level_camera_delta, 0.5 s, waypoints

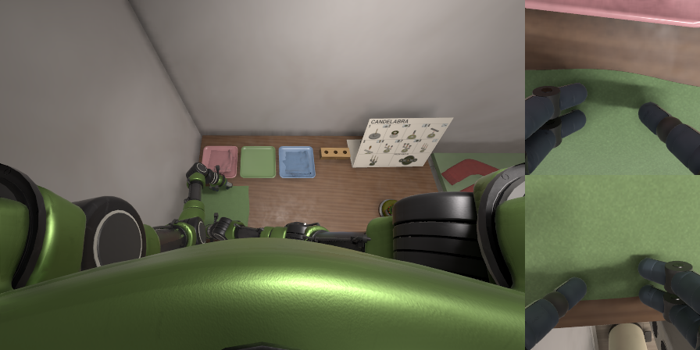R -222 1026 76, 1 100 0, 100 -1 1, 39, tips 0 -29 145, 12 28 147, -12 28 147. L -224 1024 321, -1 100 0, 100 1 1, 39, tips 0 29 145, 12 -28 146, -12 -28 147. Base. Head 0 69. Camera 1051, 0 93 36, 100 0 0

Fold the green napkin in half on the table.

R501508501500500500501t500500500i500500500m500501500 L500510500500500500501t500500500i500500500m500500500 B500500500
